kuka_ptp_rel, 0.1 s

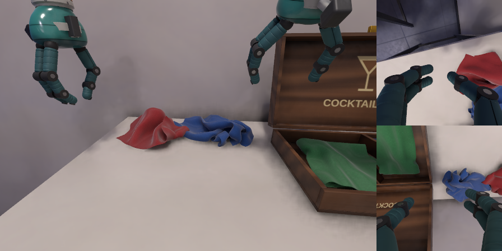R joints 126 53 -115 100 95 -53 -20, 559 -132 180, 43 0 -90, 0 100 0, 88, tips 0 -53 146, 12 52 147, -12 52 147. L joints 101 63 -92 80 -71 81 18, 534 267 137, -3 -4 -100, 95 -30 -1, 24, tips 0 22 144, 12 -18 146, -12 -19 146. Torso joints 481. Base. Head 6 22. Camera 201 9 214, 92 9 -37, 10 -99 0

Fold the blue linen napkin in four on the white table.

R: GRIP(88.4)
L: PTP_REL {A1 -0.16, A2 -1.09, A3 -0.43, A4 -1.66, A5 0.21, A6 -0.31, A7 2.22}
L: GRIP(21.2)
L: SET_thumb({thumb_x 0.0, thumb_y -4.3, thumb_z -0.7})
L: SET_index({index_x 0.0, index_y 4.5, index_z -0.8})
L: SET_middle({middle_x 0.0, middle_y 4.7, middle_z -0.6})
